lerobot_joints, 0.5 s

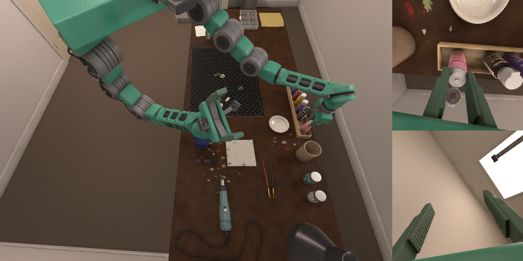R joints -20 -10 49 83 9 43 30, 518 -101 622, 43 -7 90, -87 24 43, 86. L joints 20 54 -7 51 139 121 159, 615 457 96, 0 0 -100, -64 77 0, 25. Torso joints 399. Base. Camera 645 -264 948, -38 24 -89, 60 80 -4
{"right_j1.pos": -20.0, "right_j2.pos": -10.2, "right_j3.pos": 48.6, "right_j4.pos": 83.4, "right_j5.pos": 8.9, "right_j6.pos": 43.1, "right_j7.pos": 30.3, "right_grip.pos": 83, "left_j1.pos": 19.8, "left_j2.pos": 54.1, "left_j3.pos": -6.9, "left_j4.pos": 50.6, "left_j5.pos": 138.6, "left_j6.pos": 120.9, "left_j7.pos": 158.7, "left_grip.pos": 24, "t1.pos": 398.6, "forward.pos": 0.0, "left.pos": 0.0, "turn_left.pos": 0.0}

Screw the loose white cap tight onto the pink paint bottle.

{"right_j1.pos": -20.1, "right_j2.pos": -9.6, "right_j3.pos": 47.2, "right_j4.pos": 84.6, "right_j5.pos": -14.6, "right_j6.pos": 40.5, "right_j7.pos": 19.7, "right_grip.pos": 83, "left_j1.pos": 19.6, "left_j2.pos": 52.2, "left_j3.pos": -5.6, "left_j4.pos": 50.6, "left_j5.pos": 138.2, "left_j6.pos": 121.0, "left_j7.pos": 127.1, "left_grip.pos": 0, "t1.pos": 398.4, "forward.pos": 0.0, "left.pos": -0.2, "turn_left.pos": 0.0}
